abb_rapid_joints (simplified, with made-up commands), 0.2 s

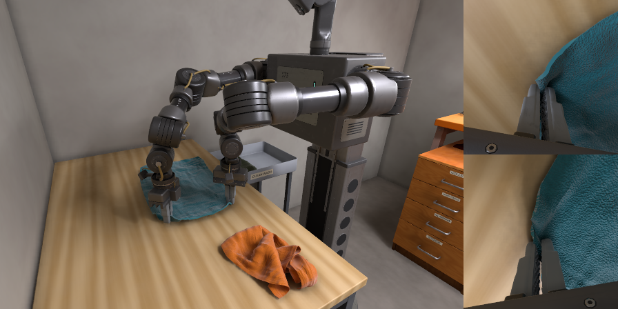R joints 90 -7 -120 56 -64 16 21, 596 -24 815, 0 0 -100, -70 -72 0, 5. L joints 90 -7 -114 106 -67 -6 68, 373 -19 815, 1 0 -100, 71 -70 0, 4. Torso joints 718. Base. Camera 744 666 1320, -44 -81 -39, -88 48 0
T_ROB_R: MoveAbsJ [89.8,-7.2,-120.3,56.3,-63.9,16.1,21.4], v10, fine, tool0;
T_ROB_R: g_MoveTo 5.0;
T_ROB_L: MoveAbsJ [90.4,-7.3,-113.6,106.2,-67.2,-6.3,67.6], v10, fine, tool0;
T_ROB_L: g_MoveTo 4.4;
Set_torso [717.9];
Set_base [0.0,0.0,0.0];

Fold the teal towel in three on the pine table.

T_ROB_R: MoveAbsJ [89.5,-7.3,-120.5,55.8,-63.8,16.3,21.2], v10, fine, tool0;
T_ROB_R: g_MoveTo 4.0;
T_ROB_L: MoveAbsJ [90.1,-7.3,-113.8,105.8,-67.0,-6.4,67.2], v10, fine, tool0;
T_ROB_L: g_MoveTo 3.3;
Set_base [-0.2,0.0,0.0];
